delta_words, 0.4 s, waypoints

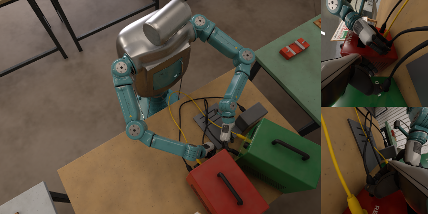R 249 1269 286, 29 91 -30, 71 0 70, 14, tips 25 34 123, 17 64 126, 5 62 125. L 356 1225 333, 47 78 -41, 47 17 86, 37, tips 15 -21 124, 21 -73 125, 4 -72 125. Base. Camera 1334, -1 91 41, 100 1 0

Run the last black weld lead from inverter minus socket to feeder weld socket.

R right 2 up 1 near 15 tipnear 1 tipright 1 close 13t495530486i503475490m500488495 L right 1 down 2 near 2 tipaway 0 open 1t500501500i499500500m500500500 B500500500
